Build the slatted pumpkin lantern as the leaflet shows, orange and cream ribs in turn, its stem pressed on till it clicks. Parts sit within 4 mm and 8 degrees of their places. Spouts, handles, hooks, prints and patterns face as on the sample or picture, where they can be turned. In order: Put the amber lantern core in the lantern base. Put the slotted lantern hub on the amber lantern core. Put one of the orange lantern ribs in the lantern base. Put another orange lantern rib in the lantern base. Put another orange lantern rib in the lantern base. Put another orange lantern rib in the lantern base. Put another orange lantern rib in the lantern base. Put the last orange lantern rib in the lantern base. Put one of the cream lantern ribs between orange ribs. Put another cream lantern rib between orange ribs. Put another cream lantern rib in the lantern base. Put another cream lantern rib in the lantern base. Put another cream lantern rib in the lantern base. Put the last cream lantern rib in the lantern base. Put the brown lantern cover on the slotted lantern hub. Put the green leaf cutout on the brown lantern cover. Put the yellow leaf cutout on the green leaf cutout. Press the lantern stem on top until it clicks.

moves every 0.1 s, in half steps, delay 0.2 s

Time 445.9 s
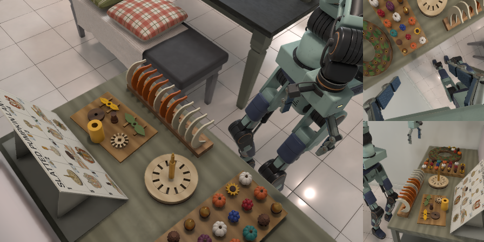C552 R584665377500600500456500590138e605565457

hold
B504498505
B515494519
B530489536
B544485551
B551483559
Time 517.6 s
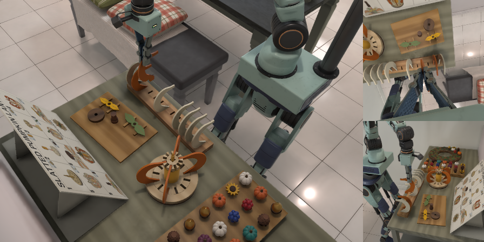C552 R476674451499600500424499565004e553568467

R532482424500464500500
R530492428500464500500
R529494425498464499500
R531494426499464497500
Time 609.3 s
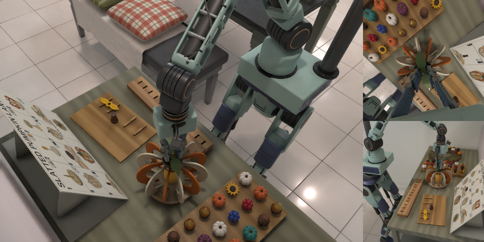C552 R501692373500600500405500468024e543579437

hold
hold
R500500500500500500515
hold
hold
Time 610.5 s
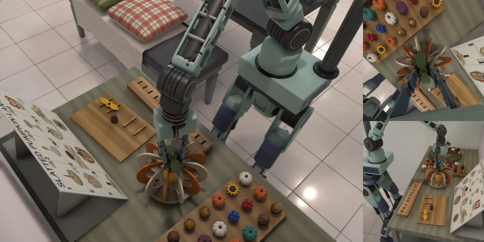C552 R501693373500600500405500468039e543579437

R481458522500496500500
R463472544500490500500
R447492564498484499500
R438508579500480500500e475502543
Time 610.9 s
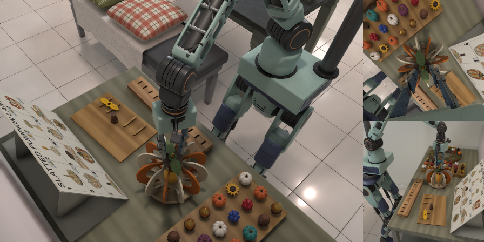C552 R499686375500600500406500467039e545577439

R434520586500480500500
R435526584500480500500
R437530581500480500500
R437532581500480500500
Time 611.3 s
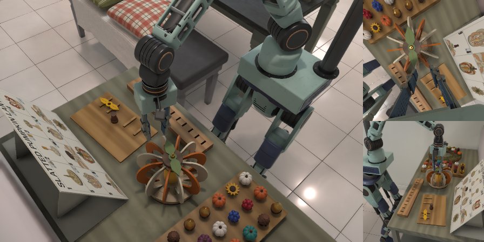C552 R486687390500600499411500454039e540577448

R434532582501480503500
R435530580501480503500
R437530581499480502500
R436532583499480502500
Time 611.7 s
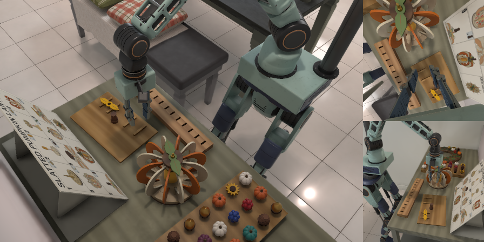C552 R472694408500600499419500441039e533581456

R436532583499480502500
R438534579500482500500
R438540579502482501500
R439544577501482503500
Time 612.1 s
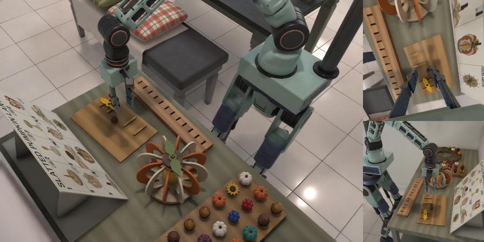C552 R458701426500600498429499429039e525588464

R448550566499484502500
R459554554499486502500
R474546532
R489532513501498503500
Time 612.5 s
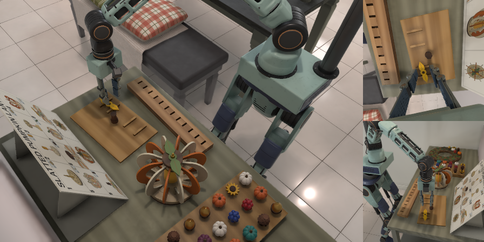C552 R445710442501600498439499420039e516598472

R499520502
R500512500
hold
hold
